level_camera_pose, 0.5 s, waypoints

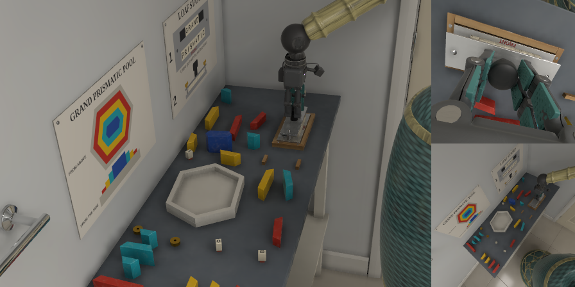R 202 855 1574, 0 100 0, -31 0 -95, 37. Base. Camera 1791, -3 52 85, 100 5 0
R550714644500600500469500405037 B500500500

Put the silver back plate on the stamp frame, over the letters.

R551709644500600500468500405026
